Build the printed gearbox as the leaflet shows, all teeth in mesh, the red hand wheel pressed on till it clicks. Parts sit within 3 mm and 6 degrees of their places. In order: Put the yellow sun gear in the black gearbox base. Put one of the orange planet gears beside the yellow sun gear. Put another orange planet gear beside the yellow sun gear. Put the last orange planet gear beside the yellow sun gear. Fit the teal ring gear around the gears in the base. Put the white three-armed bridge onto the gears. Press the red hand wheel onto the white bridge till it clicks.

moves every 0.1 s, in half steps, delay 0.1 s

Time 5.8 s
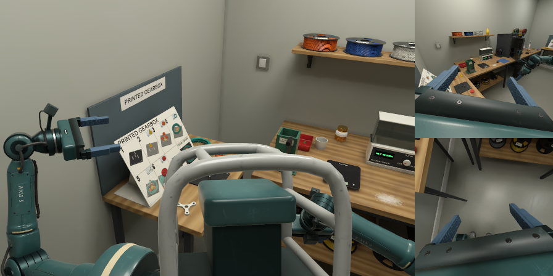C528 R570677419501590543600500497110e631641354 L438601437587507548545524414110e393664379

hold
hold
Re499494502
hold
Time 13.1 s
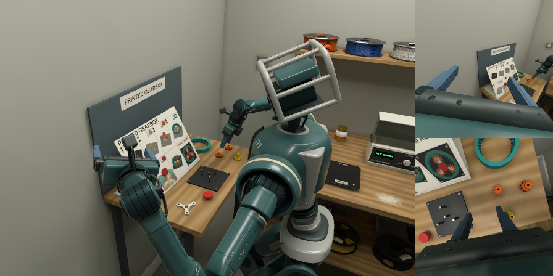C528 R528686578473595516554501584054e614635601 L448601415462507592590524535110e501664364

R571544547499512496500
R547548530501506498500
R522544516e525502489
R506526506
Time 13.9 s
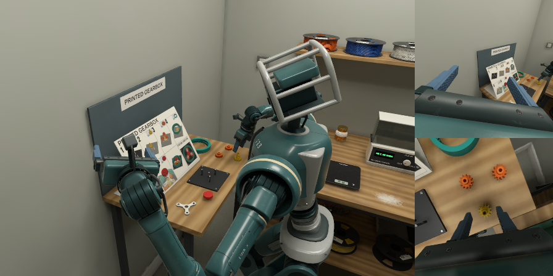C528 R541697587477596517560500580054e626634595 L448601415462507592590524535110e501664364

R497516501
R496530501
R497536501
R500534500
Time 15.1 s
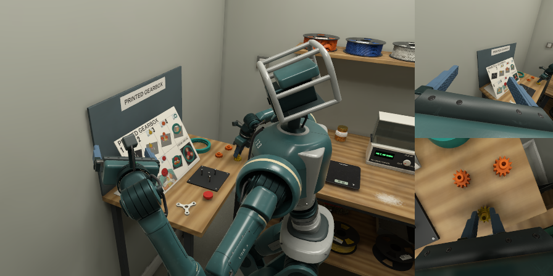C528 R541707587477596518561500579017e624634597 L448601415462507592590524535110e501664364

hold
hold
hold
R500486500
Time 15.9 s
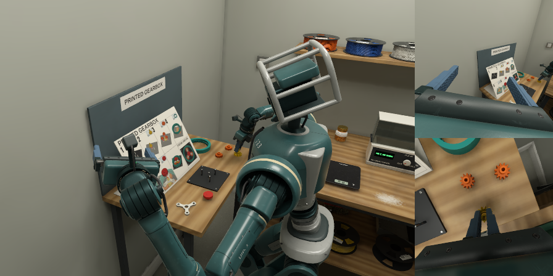C528 R539695585476596516557500582013e624634597 L448601415462507592590524535110e501664364

R437464435500474500500
R427490421500472500500
R424500416500470500500e375514535
R425502414500470500500e372510525
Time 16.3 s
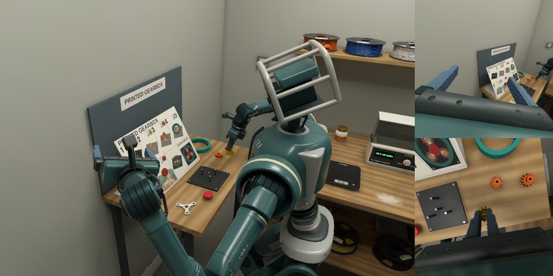C528 R523690567474596511536500593013e602637604 L448601415462507592590524535110e501664364

R425502414500470500500
R427504415498472499500
R426504417497474501500
R439510429499482502500
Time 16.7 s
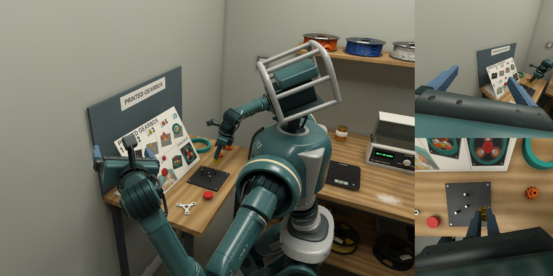C528 R507691549472596505517500599013e574640605 L448601415462507592590524535110e501664364

R457518450499490502500
R475518473
hold
R499502497500500500500
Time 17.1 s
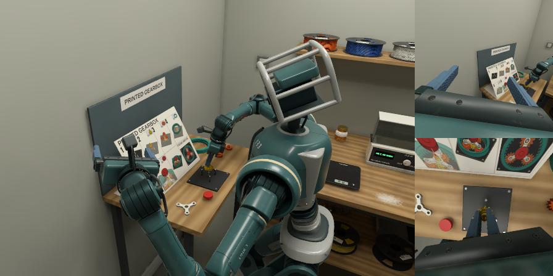C528 R502694544472596504515500599013e564642602 L448601415462507592590524535110e500664364

hold
hold
R502502501
R502506501
R502510501
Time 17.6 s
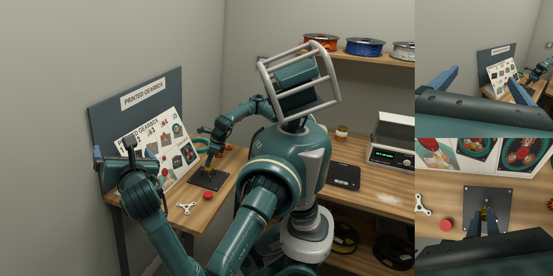C528 R503694543472596504515500599013e564643602 L448601415462507592590524535110e500664364

R502510501
R502510501
R502512501
R500512500
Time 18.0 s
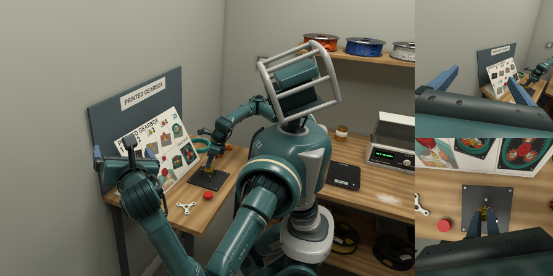C528 R503696544472596504515500599013e564644602 L448601415462507592590524535110e501664364

R500510500
R500510500
R500512500
R500512500
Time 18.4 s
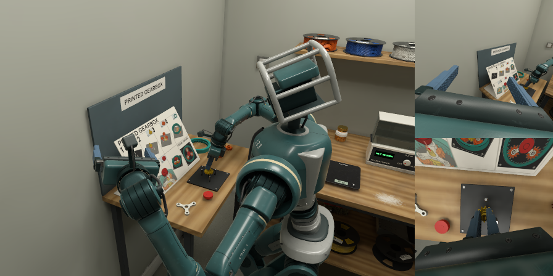C528 R503699544472596504515500599013e564645602 L448601415462507592590524535110e500664364

R500512500
R500512500
R500510500
R500510500
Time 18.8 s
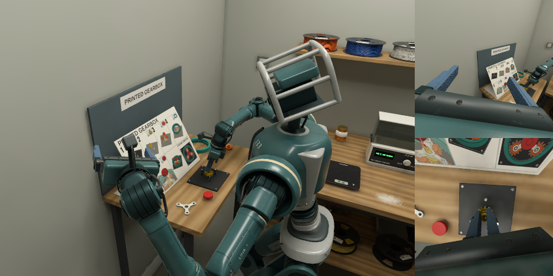C528 R503701544472596504515500599013e564646602 L448601415462507592590524535110e500664364

R500510500
R500510500
R500512500e500498500
R500510500
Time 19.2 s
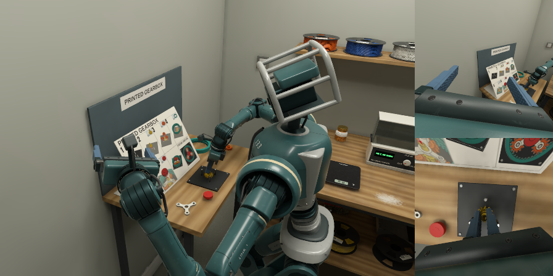C528 R503704544472596504515500599013e564647602 L448601415462507592590524535110e501664364

hold
hold
hold
R500500500500500500510
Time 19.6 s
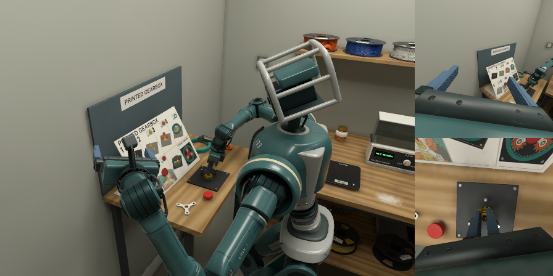C528 R503704544472596504515500599013e564646601 L448601415462507592590524535110e501664364

R500496500500500500507
R501476503
R503456509
R510454539501508503500
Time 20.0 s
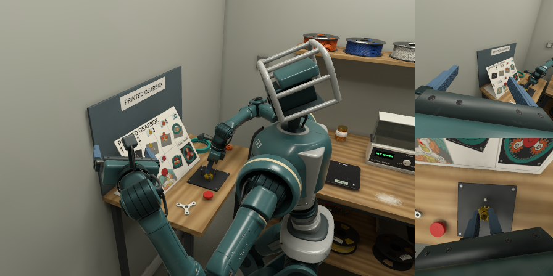C528 R504698545471596504515500599020e565644602 L448601415462507592590524535110e501664364

R519464571501518503524
R527480591501526504500
R528494595503532505500
R527502597504536506500
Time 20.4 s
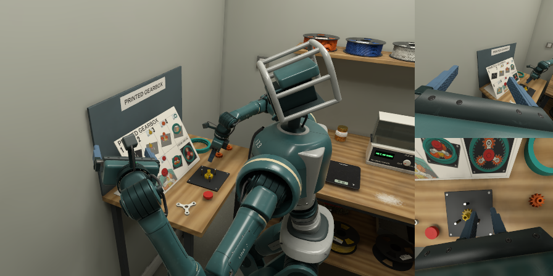C528 R509695565470595512535500594042e582641605 L448601415462507592590524535110e501664364

R525502597504538506500
R527502597504536506500
R528504595504536506500
R527514591504534506500
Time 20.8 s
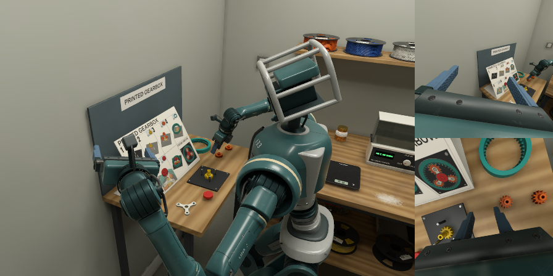C528 R514695583470593521556500583044e598639605 L448601415462507592590524535110e501664364

R524526581504530506500
R514538553503520503500
R506542521
R501528503500502500500
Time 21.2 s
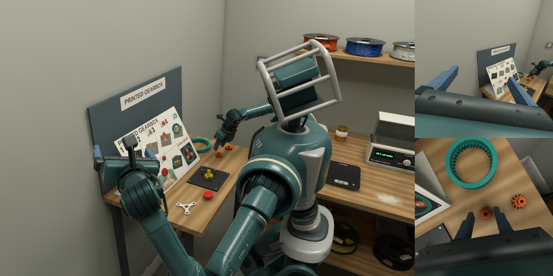C528 R517703595471592527568500573044e603640604 L448601415462507592590524535110e501664364

hold
R500500500
hold
R498502499500500500490
R498514499
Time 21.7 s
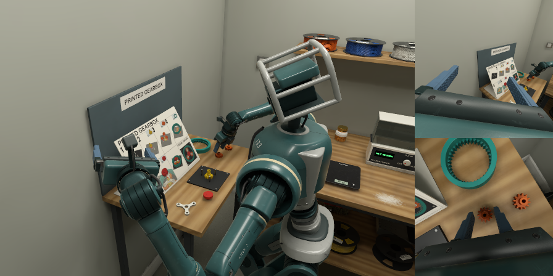C528 R517704595471592527569500573034e603640604 L448601415462507592590524535110e501664364

R498526499
R500524500
R501514498
R500506500
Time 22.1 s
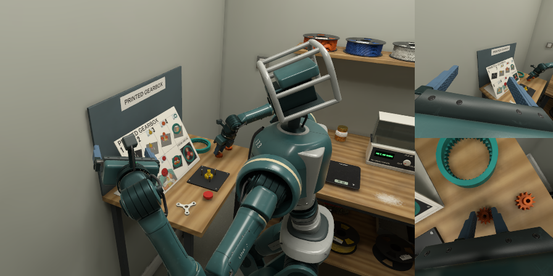C528 R517708594471592527569500573034e602641604 L448601415462507592590524535110e501664364

hold
hold
R500500500500500500466
hold
hold
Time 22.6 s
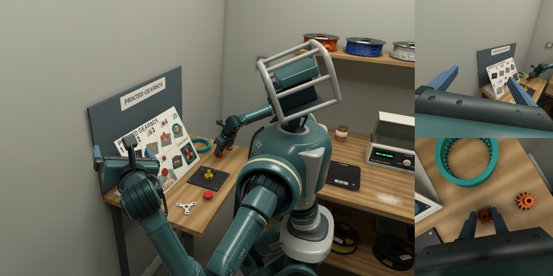C528 R517709595471592527569500573028e602641604 L448601415462507592590524535110e501664364

hold
hold
hold
R500496500
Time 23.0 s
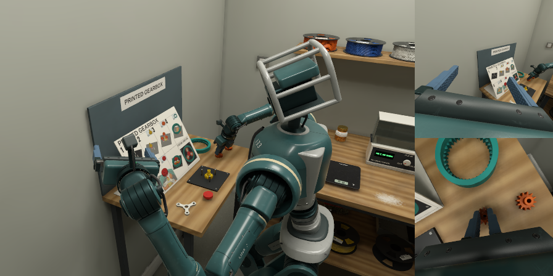C528 R517709595471592527569500573017e602641604 L448601415462507592590524535110e501664364

R501478498
R499456496499498502500
R497434484500490500500
R492424468500484500500
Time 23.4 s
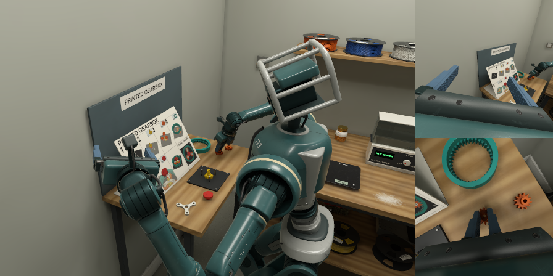C528 R516700593470592526566500575017e603640604 L448601415462507592590524535110e501664364

R486444441500476500500e484488505
R479474415500468500500e464496507
R477494404500464500500e449504507
R478502400500464500500e441510506
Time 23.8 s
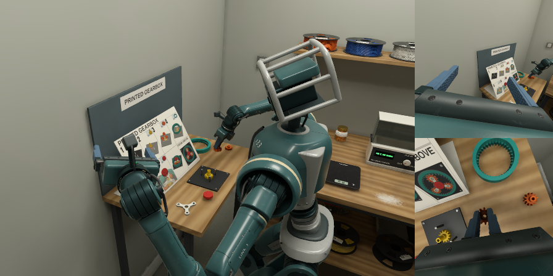C528 R512692574464592519546500589017e597639605 L448601415462507592590524535110e501664364

R478504400500464500500e432508503
R477502402500466500500
R477500402498466499500
R478502400498466499500
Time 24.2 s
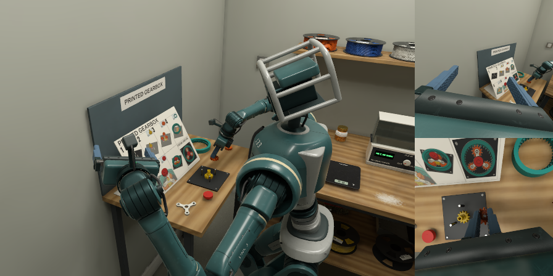C528 R508693556461592510525500597017e581641605 L448601415462507592590524535110e501664364

R477504402500470500500e410512487
R480508407500476500500e408510480
R485514430500484500500
R491518457
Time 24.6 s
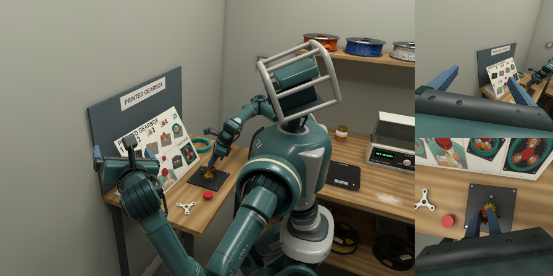C528 R504695536460592503506499600017e562644601 L448601415462507592590524535110e501664364

R496514482498498499500
hold
R500500500
hold
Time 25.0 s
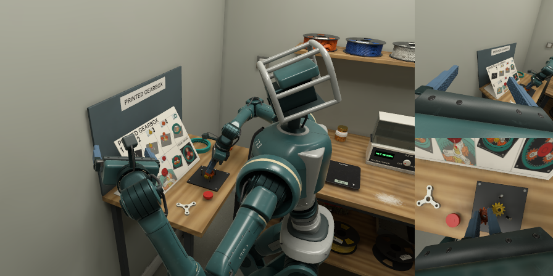C528 R504696534461592502506500600017e560645600 L448601415462507592590524535110e501664364

hold
R499504502
R499508502
R499512502
R500512500
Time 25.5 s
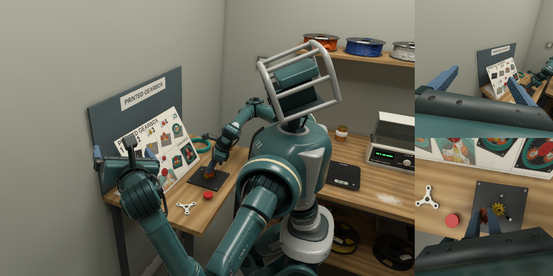C528 R504697534460592502506500600017e560646600 L448601415462507592590524535110e501664364

R500510500
R500510500
R500510500
R500510500
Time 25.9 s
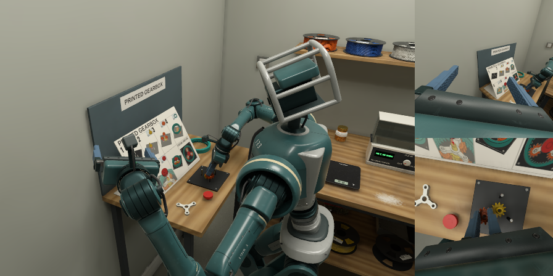C528 R504700534461592502506500600017e560647600 L448601415462507592590524535110e501664364

R500510500
R500512500
R500512500
R500510500
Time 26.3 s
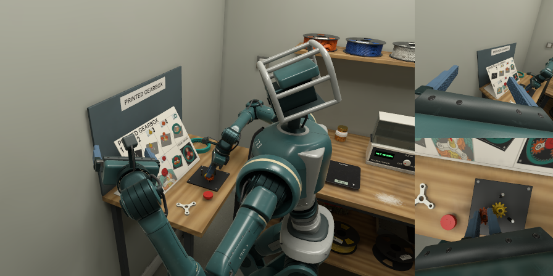C528 R504702534461592502506500600017e561649600 L448601415462507592590524535110e501664364

R500510500
R500510500
R500510500
R500512500
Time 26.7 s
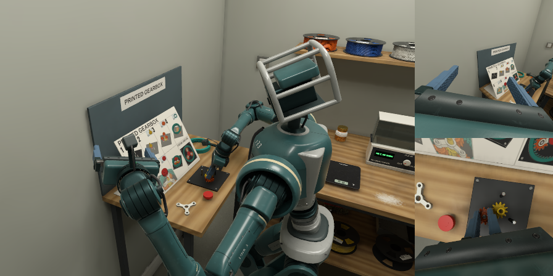C528 R504704534461592502506500600017e561650600 L448601415462507592590524535110e501664364

R500512500
R500508500
R500504500
hold
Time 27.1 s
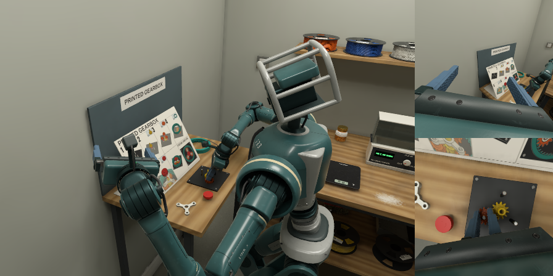C528 R504706534460592502506500600017e561651600 L448601415462507592590524535110e501664364

hold
R500500500500500500510
R500496500500500500506
R500478500
R501458504
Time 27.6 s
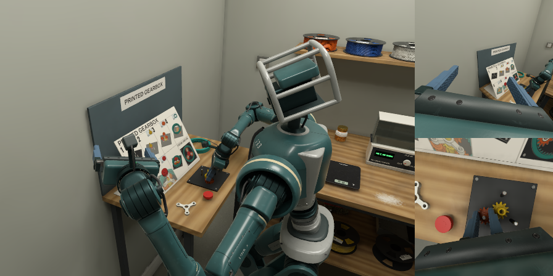C528 R504706534461592502506500600023e561650600 L448601415462507592590524535110e501664364

R508446526500502500500e527462515
R519446552500506500500e560458524
R527466576500514500500e587470524
R531490590500520500521e601484519
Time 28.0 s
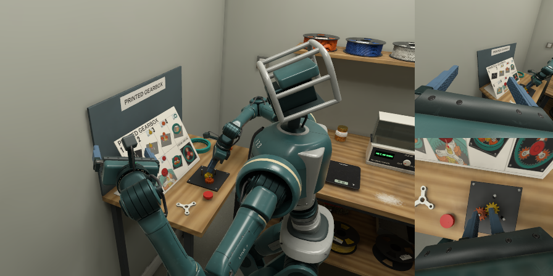C528 R507694545461592504511500599023e572643604 L448601415462507592590524535110e501664364

R533500597500526500500e604486511
R535502600502530501500e603484507
R535502600502532501500e595486498
R535502600500532500500e589486491
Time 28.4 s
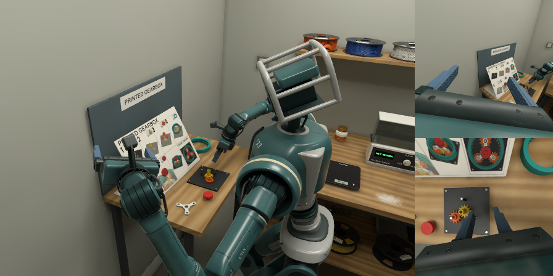C528 R513695563461592512528500596044e594640605 L448601415462507592590524535110e501664364

R535502600500532500500
R535502600500532500500
R535500598502530501500
R535500598502530501500
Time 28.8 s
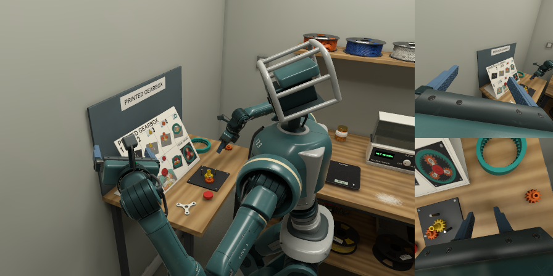C528 R521695585465592520550500586044e611637602 L448601415462507592590524535110e501664364

R535502598500532500500
R535504598500530500500
R531514590502524501500
R527528576502518501500
